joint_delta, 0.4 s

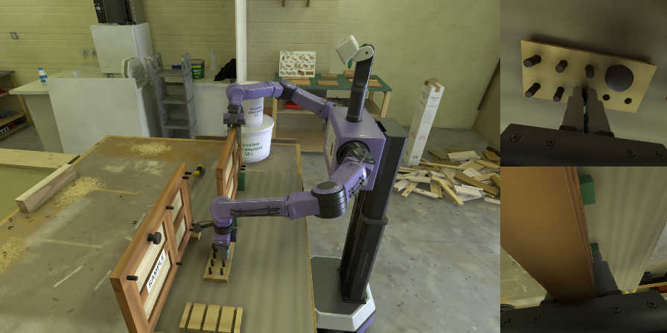R joints 112 19 83 72 95 94 114, 554 13 284, 0 38 -92, -100 0 0, 28. L joints 108 67 56 82 74 88 -14, 525 468 52, 0 0 -100, 0 -100 0, 9. Torso joints 788. Base. Camera 358 1207 866, 9 -86 -51, -99 -10 0

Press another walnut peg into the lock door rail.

R486501499500501487501490 L524500499499494531485491 B500500500
